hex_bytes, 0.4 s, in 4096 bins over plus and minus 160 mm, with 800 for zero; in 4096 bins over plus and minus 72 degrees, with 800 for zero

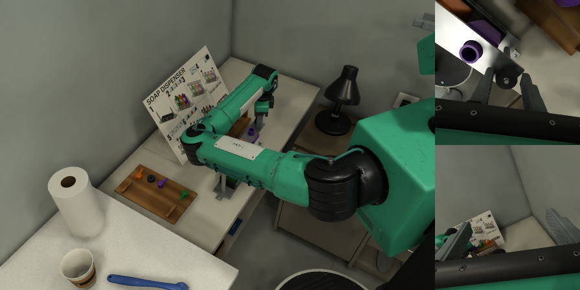R 663 605 1108, -77 7 64, 64 22 74, 110. L 166 981 1027, 0 100 0, 4 0 100, 40. Base. Camera 1136, 1 74 68, 100 -1 0

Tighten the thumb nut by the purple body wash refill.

8008008008008008000007F87F68038018007DDFFF800800800
